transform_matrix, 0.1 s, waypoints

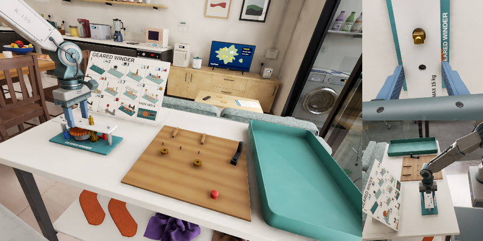R 466 213 85, 0 0 -100, -98 -20 0, 56. Camera 100 -329 406, 82 33 -46, 42 -90 10
matrix: 0.198 -0.980 -0.002 0.466 -0.980 -0.198 0.000 0.213 -0.001 0.002 -1.000 0.085; gripper: 0.056

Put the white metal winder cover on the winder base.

matrix: 0.199 -0.980 0.002 0.466 -0.980 -0.199 0.004 0.214 -0.003 -0.003 -1.000 0.080; gripper: 0.044
